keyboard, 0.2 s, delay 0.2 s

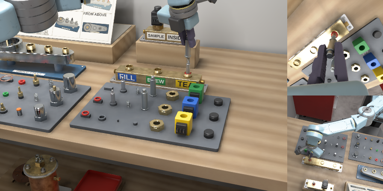R 111 357 923, 23 95 22, 71 -1 -70, 14. Camera 496, -1 49 87, 100 3 0

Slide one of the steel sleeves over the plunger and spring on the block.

> f5 x5
